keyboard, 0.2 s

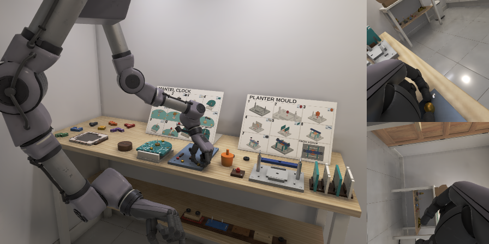R -16 460 486, 33 66 -68, 94 -25 21, 11, tips 15 28 124, 22 65 125, 5 43 74, -11 40 66, -27 38 59. L 80 502 1024, -12 99 -9, -77 -4 64, 7, tips 15 -30 108, 22 -62 109, 5 -44 74, -11 -40 66, -27 -38 59. Base. Camera 511, 1 28 96, 100 -2 0

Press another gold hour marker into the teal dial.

R> x1 L> x3 thumb 0 -1 1 index 0 3 0
